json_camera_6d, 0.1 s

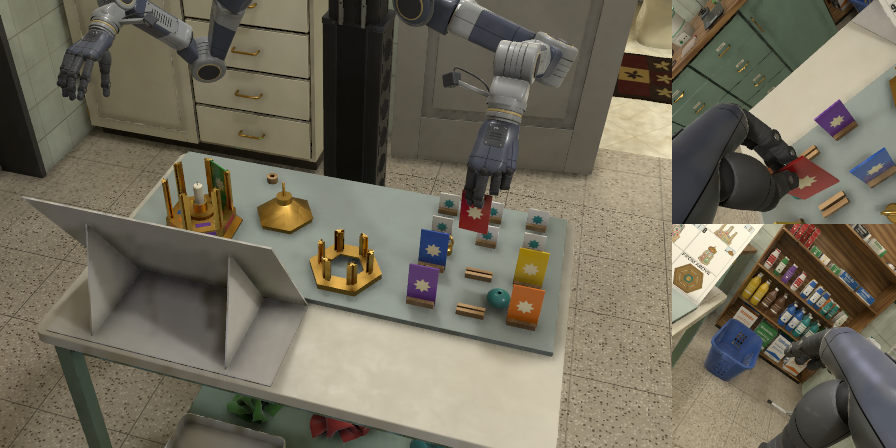R -535 -287 1642, -11 96 25, -23 21 -95, 96, tips 15 -12 123, 21 106 124, 4 106 125, -13 107 122, -28 104 102. L 246 -47 1301, -1 78 62, 37 -58 73, 0, tips 15 -42 124, 24 -53 126, 6 -54 124, -10 -40 59, -21 -40 53. Base. Camera 1813, 1 -78 -63
{"right": {"position": [-0.535, -0.287, 1.642], "rotation": [0.966, 0.165, -0.199, -0.232, 0.214, -0.949], "gripper": 0.096, "thumb": [0.015, -0.012, 0.123], "index": [0.021, 0.106, 0.124], "middle": [0.004, 0.106, 0.125], "ring": [-0.013, 0.107, 0.122], "little": [-0.028, 0.104, 0.102]}, "left": {"position": [0.246, -0.047, 1.301], "rotation": [-0.930, -0.231, 0.284, 0.366, -0.576, 0.731], "gripper": 0.000, "thumb": [0.015, -0.042, 0.124], "index": [0.024, -0.053, 0.126], "middle": [0.006, -0.054, 0.124], "ring": [-0.010, -0.040, 0.059], "little": [-0.021, -0.040, 0.053]}, "base": [0.000, 0.000, 0.000]}

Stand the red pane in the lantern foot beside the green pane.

{"right": {"position": [-0.535, -0.287, 1.642], "rotation": [0.966, 0.164, -0.200, -0.233, 0.214, -0.949], "gripper": 0.096, "thumb": [0.015, -0.012, 0.123], "index": [0.021, 0.106, 0.124], "middle": [0.004, 0.106, 0.125], "ring": [-0.013, 0.107, 0.122], "little": [-0.028, 0.104, 0.102]}, "left": {"position": [0.210, -0.083, 1.283], "rotation": [-0.883, -0.289, 0.370, 0.469, -0.546, 0.694], "gripper": 0.000, "thumb": [0.023, -0.088, 0.091], "index": [0.016, -0.026, 0.111], "middle": [0.004, -0.031, 0.110], "ring": [-0.010, -0.041, 0.057], "little": [-0.021, -0.041, 0.052]}, "base": [0.000, 0.000, 0.000]}
